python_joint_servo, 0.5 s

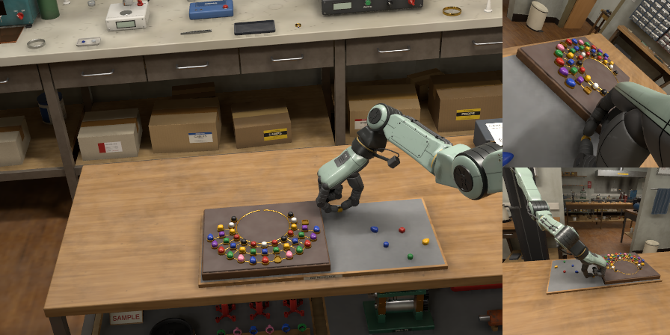R joints -4 47 41 36 -80 -78, 748 176 32, 0 0 -100, 19 98 0, 0, tips 23 42 128, 25 69 131, 8 53 82, -13 49 73. Torso joints 699. Camera -637 890 1216, 78 -28 -56, -38 -92 -7
arm.servo_j([-0.077, 0.828, 0.719, 0.634, -1.388, -1.367])
arm.gripper.move(0.000)
arm.move_thumb(0.023, 0.042, 0.128)
arm.move_index(0.025, 0.069, 0.131)
arm.move_middle(0.008, 0.053, 0.082)
arm.move_ring(-0.013, 0.049, 0.073)
torso.move(0.699)

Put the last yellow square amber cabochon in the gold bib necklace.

arm.servo_j([-0.209, 0.765, 0.914, 0.564, -1.362, -1.080])
arm.move_thumb(0.024, 0.052, 0.124)
arm.move_index(0.026, 0.060, 0.127)
arm.move_middle(0.008, 0.054, 0.076)
arm.move_ring(-0.013, 0.050, 0.069)
